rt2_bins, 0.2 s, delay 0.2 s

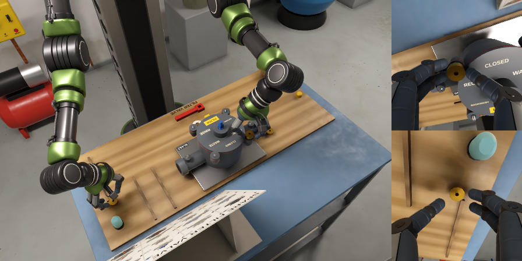R 560 -394 60, 0 0 -100, 31 -95 0, 35, tips 0 -26 145, 12 25 147, -12 26 147. L 652 65 154, 1 1 -100, -39 -92 -1, 27, tips 0 22 145, 12 -21 146, -12 -22 146. Base. Camera 1060 -338 903, -54 28 -79, 52 86 -5

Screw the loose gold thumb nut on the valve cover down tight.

0 128 128 128 128 128 128 183 128 128 128 128 128 128 128 128 128 128 128 128 128 128 187 198 128 127 128 128 130 128 128 130 128 128 128 128
